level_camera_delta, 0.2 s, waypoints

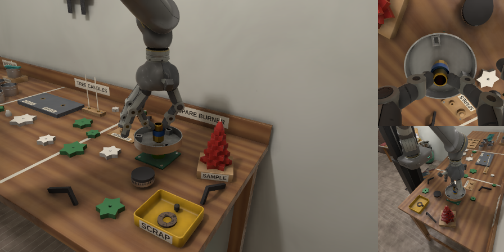R -72 325 693, 0 100 0, -94 0 -33, 17, tips 0 -22 174, 30 95 176, 0 18 177, -30 95 176. Camera 1239, 2 43 90, 100 -5 0

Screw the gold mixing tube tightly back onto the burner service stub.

R500500500500522499485t500533483i500500500m500452468r500501499
